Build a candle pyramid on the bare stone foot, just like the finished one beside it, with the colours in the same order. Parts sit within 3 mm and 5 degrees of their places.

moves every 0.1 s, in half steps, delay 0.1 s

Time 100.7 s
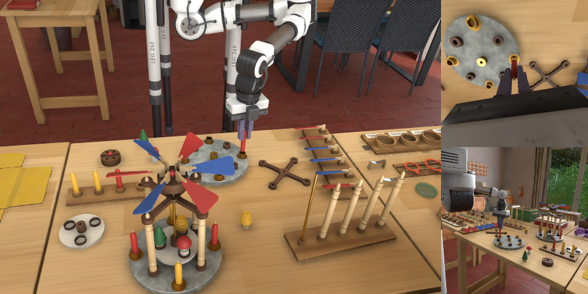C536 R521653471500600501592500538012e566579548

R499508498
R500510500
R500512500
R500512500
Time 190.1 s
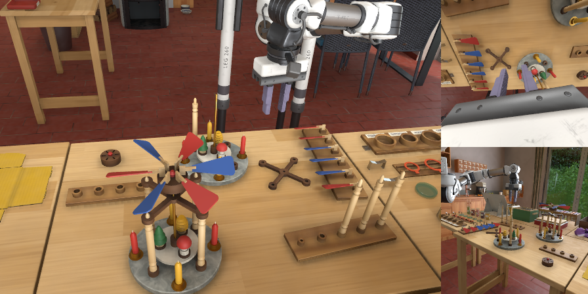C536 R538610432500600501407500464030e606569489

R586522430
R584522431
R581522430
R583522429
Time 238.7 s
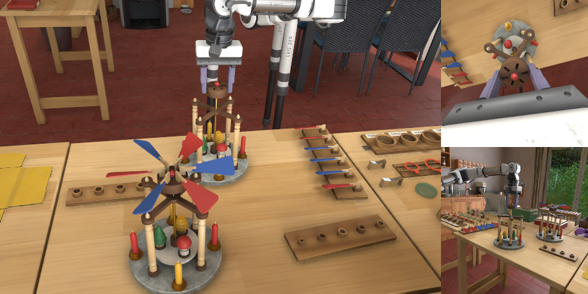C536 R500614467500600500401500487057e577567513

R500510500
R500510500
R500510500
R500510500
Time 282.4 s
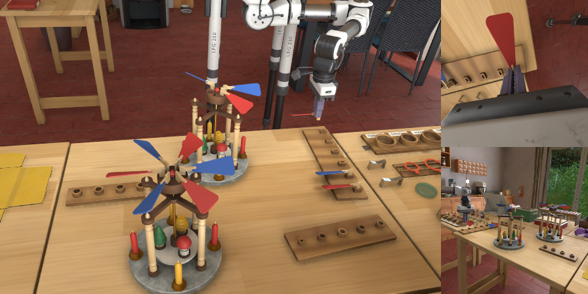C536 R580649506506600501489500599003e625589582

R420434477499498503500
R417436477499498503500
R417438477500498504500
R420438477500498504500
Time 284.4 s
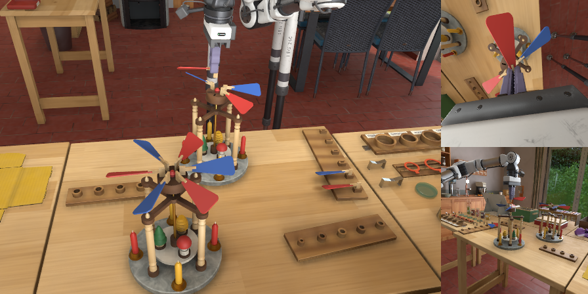C536 R495603467496600500480499598003e574559515

R493536488
R499520498
R500508500
hold
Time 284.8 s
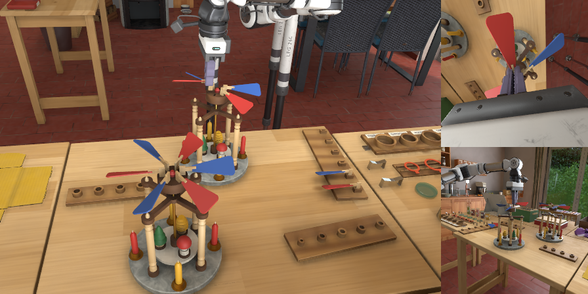C536 R494608466496600500479499598003e573561513

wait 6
R500502500
R500504500499500503500
R500506500
hold
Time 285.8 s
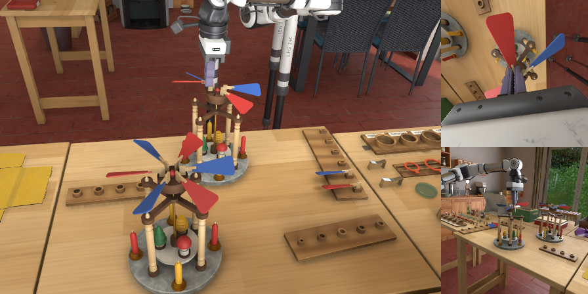C536 R494608466495600499479499598003e574562513

hold
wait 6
R500502500
R500506500
R500510500
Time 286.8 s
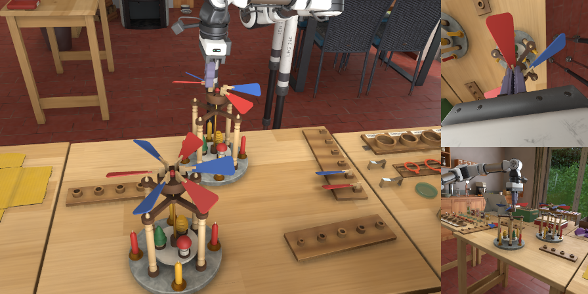C536 R494609466495600499479499598003e574562513

R500512500501500497500
R499512498
R497510499500500496500
R497508499
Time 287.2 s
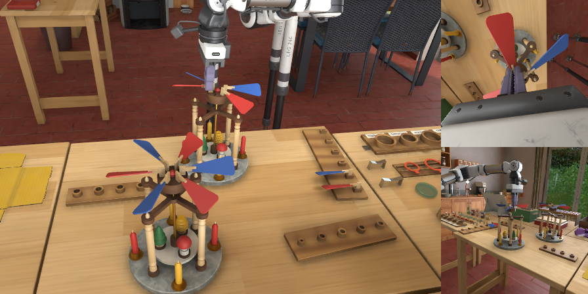C536 R494612465496600500479500598003e573563513

hold
R500502500
hold
hold
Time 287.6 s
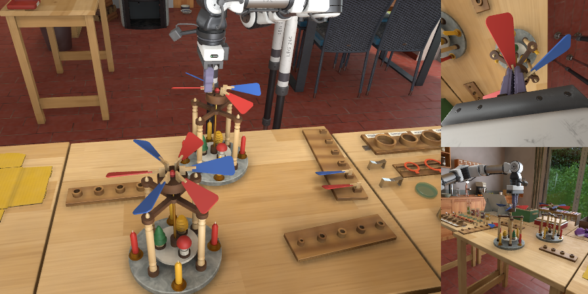C536 R494612465498600499480500598003e573563512

hold
R500500500500500500510
R500500500500500500509
hold
hold
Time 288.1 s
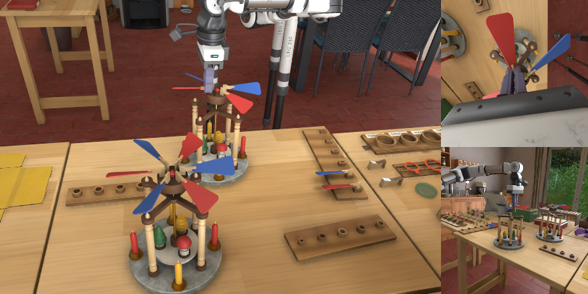C536 R494612465498600499480500598012e573563512

R500494500
R500478500
R503460501
R509448499
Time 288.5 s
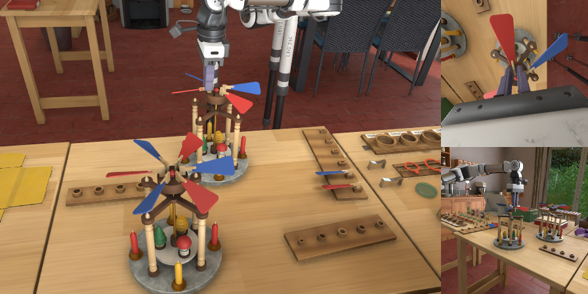C536 R494608466498600500480500598012e572561513

R526446493500500500508
R553456486501502497500
R576472478
R593496475
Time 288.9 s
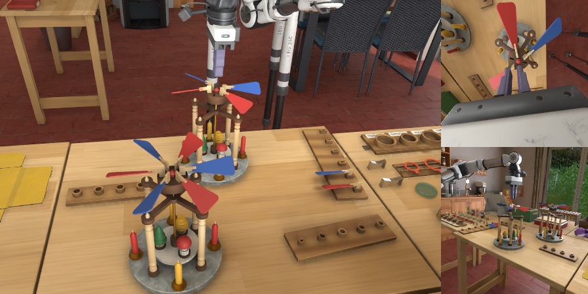C536 R504598463499600500480500598020e576558517

R600514475502502499500
R599530473501502497500
R594540474501502497500
R593548475501502497500
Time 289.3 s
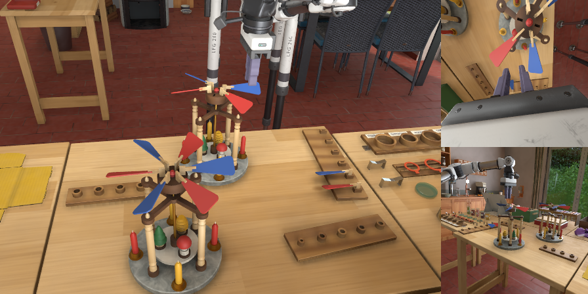C536 R526604457500600500482500598020e587562522

R591552476501502497500
R588556478500504496500
R585558477
R585558477501502497500
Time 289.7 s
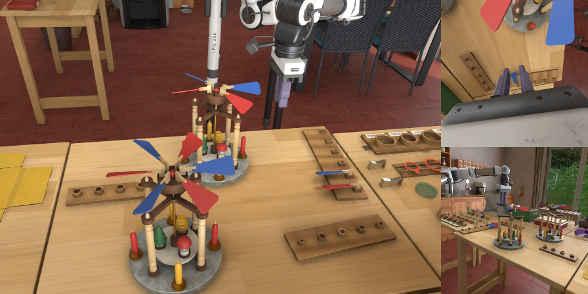C536 R545616452502600500484500599020e595569526

R587560476501502497500
R585560477
R585560477499502498500
R585560477501504497500
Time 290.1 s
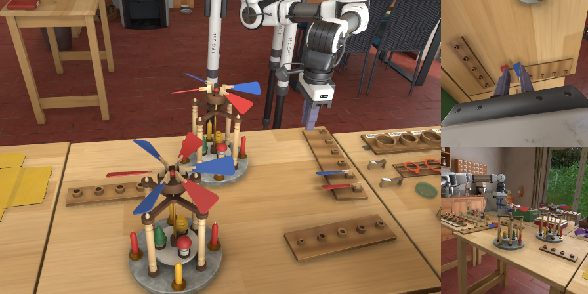C536 R564629447503600501485500599020e601576529

R585560477501504497500
R583562478500502496500
R583562478
R580564478499502498500
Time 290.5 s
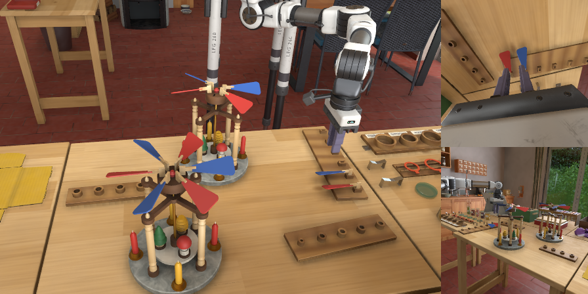C536 R582643442505600501487499599020e603584529

R577564480
R567562482499502498500
R553556486
R531544490
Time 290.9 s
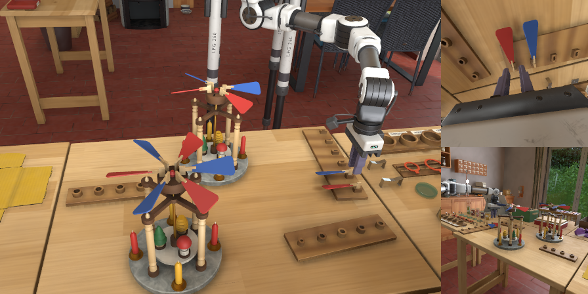C536 R597656438506600501489499599020e602591528

R514530496
R504514500
hold
hold
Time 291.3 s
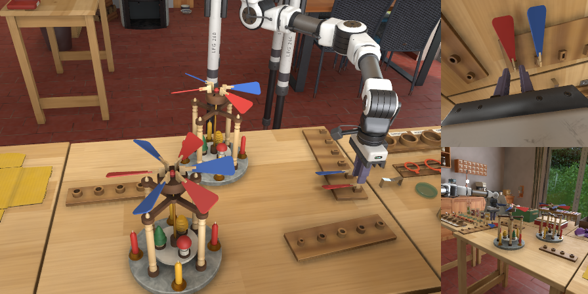C536 R599660438506600501489500599020e602593527

R500512500502500499500
R500524500
R500530500501500502500
R503528501
